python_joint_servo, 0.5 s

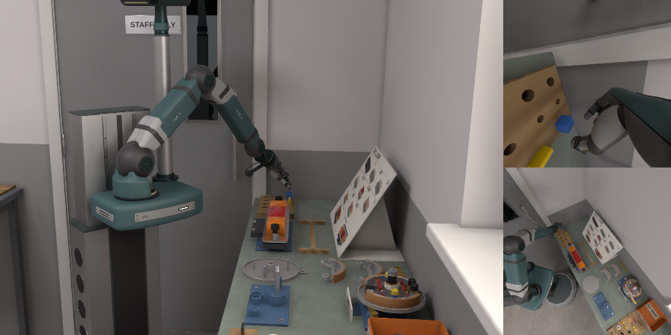R joints -95 41 100 -14 -55, 25 668 59, 46 46 -76, -71 70 0, 24, tips 15 20 125, 15 74 125, 6 43 74. Torso joints 644. Base. Camera 1561 -792 627, -75 62 -23, 64 77 1
arm.servo_j([-1.651, 0.720, 1.746, -0.244, -0.962])
arm.gripper.move(0.024)
arm.move_thumb(0.015, 0.020, 0.125)
arm.move_index(0.015, 0.074, 0.125)
arm.move_middle(0.006, 0.043, 0.074)
torso.move(0.644)
base.move(0.000, 0.000, 0.000)

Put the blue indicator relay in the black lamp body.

arm.servo_j([-1.651, 0.766, 1.737, -0.279, -0.962])
arm.move_thumb(0.015, 0.019, 0.125)
arm.move_index(0.016, 0.074, 0.126)
arm.move_middle(0.006, 0.044, 0.074)
